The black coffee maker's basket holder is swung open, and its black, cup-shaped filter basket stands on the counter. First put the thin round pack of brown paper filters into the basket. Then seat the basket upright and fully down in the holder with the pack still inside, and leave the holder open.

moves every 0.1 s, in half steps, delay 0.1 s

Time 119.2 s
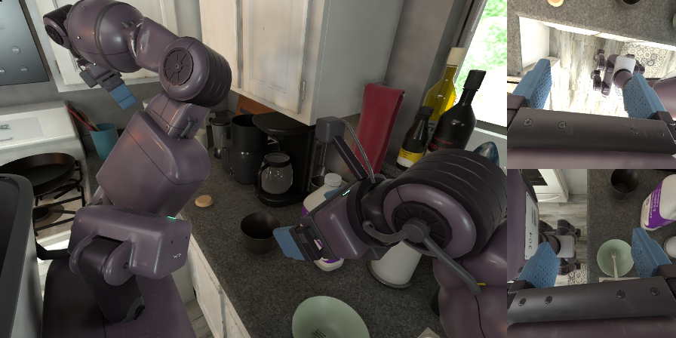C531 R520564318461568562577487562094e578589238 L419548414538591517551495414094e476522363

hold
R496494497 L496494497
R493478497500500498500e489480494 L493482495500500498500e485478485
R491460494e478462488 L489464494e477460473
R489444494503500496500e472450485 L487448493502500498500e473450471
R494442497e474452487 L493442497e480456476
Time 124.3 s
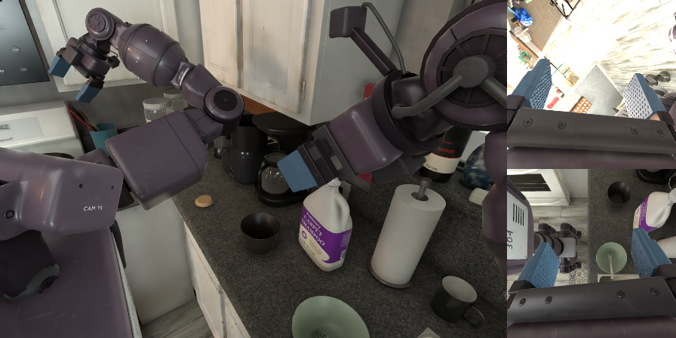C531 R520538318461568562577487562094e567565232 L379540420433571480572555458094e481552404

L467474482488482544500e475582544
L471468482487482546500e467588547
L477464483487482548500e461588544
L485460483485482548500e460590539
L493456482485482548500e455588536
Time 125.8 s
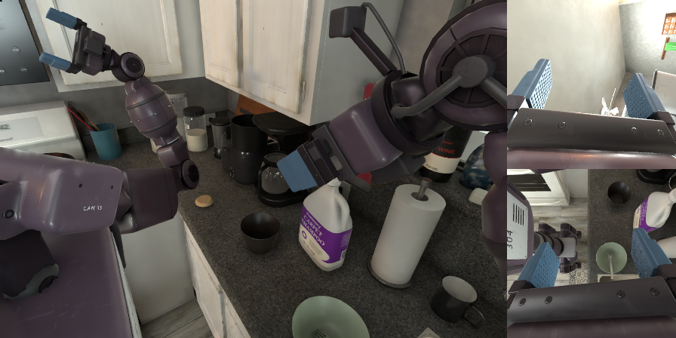C531 R520538318461568562577487562094e567565232 L384508413437448443491578438094e441614427

L570472519476486550500e409554497
L573480524475484548500e405550494
L578488527475484548500
L582496532475486548500
L583504536475486548500
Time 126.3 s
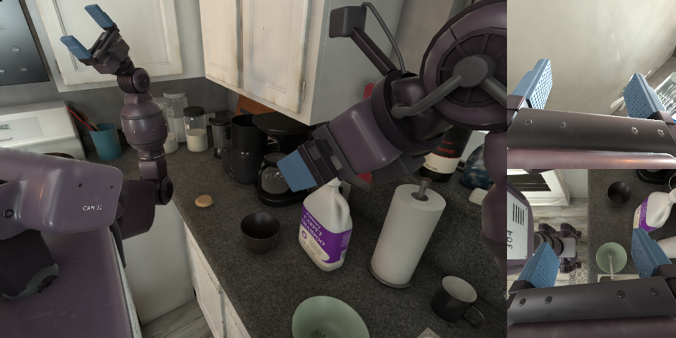C531 R520538318461568562577487562094e567564232 L403503419474416452471554421094e418627426

L582514538475484546500
L582522540475484546500
L582530542475484546500
L579538545475484544500
L573548546475484544500
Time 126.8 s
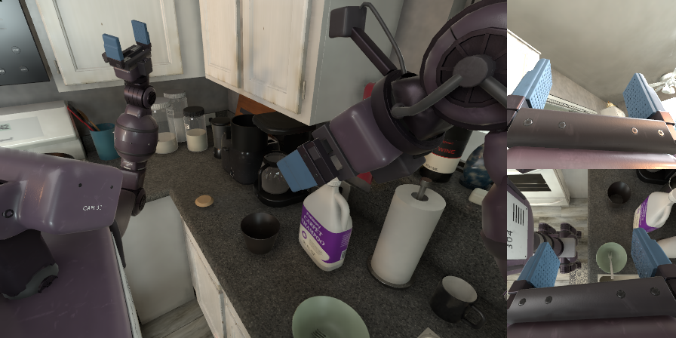C531 R520538318461568562577487562094e567564232 L426510430520405474467518407094e391634420

L570556548476482542500
L566562547476482542500
L561568546476482540500
L555574545476484540500
L548580546478484539500
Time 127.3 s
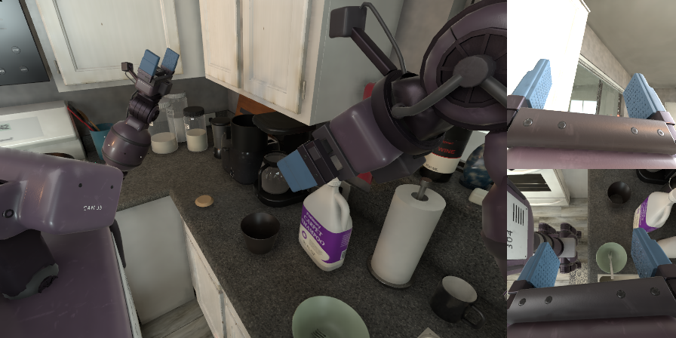C531 R520538318461568562577487562094e567564232 L442526443555416500481488403094e370632414

L543584543478482539500
L537588542479482537500
L529590538481482537500
L522592537481482535500
L516592534481482535500
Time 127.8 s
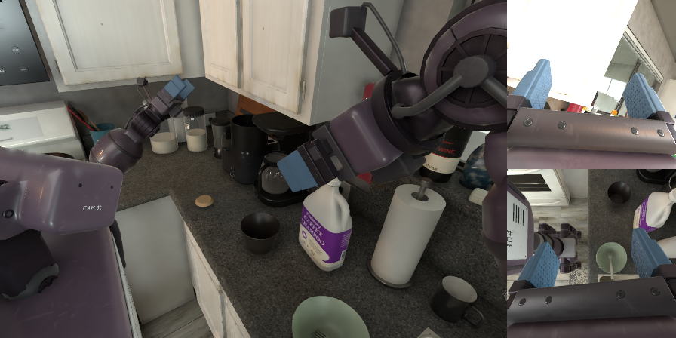C531 R520538318461568562577487562094e567564232 L451549453576440524504467406094e352625407

L511592530482484533500
L505592527484484532500
L499592526484484532500
L494590523486484530500
L490586521487484528500
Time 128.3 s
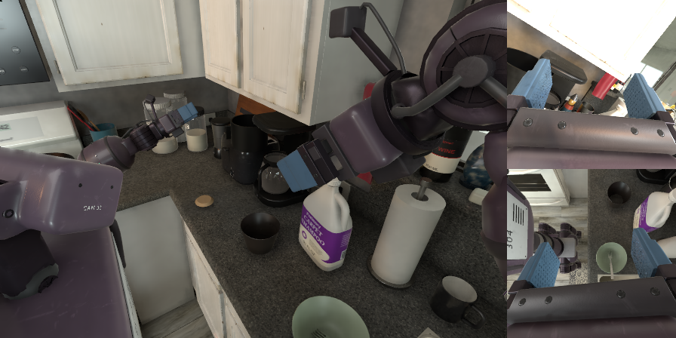C531 R520538318461568562577487562094e567564232 L451573460584467542527458413094e340616401

L486584518487486528500
L483580513489486528500
L479578512489486526500
L478574510489486524500
L476570508490488522500
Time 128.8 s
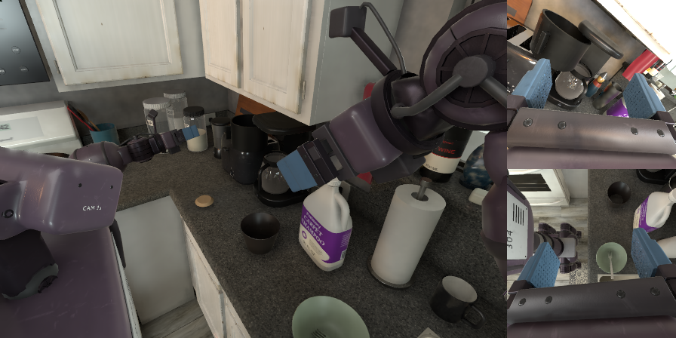C531 R520538318461568562577487562094e567564232 L447591463583490554546458422094e333609397

L475566505492488521500e478464488
L473562505492488521500
L473556503494490519500
L473552501492492519500
L473550501493492517500
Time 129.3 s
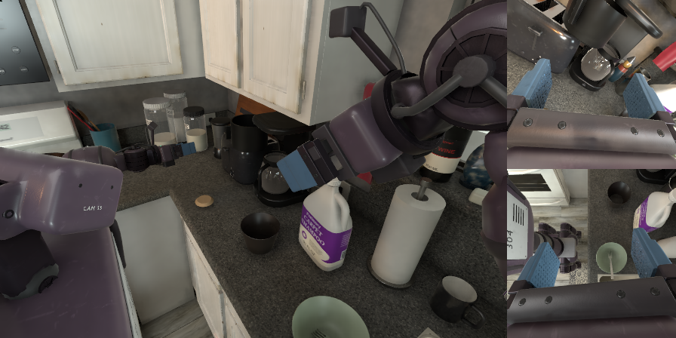C531 R520538318461568562577487562094e567565232 L440609464577510563561463430094e328599394

L476544500495492515500
L476540500495492513500
L478536500495492513500
L478532498495494513500e493474497
L480528498498494512500e494472499
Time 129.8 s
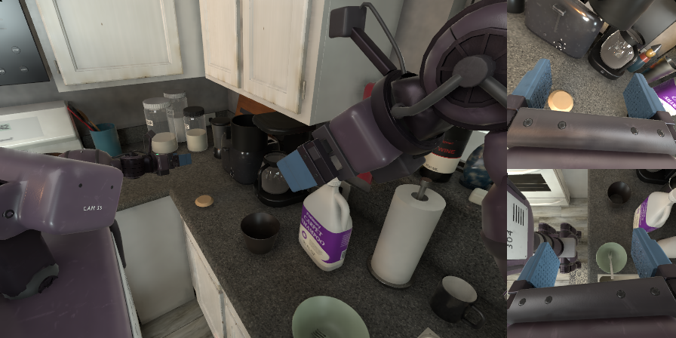C531 R520538318461568562577487562094e567564232 L434618464571521567570468436094e326595392

L482524499499496508500
L486520497499496508500
L488516498
L492512499497498506500
L494510499
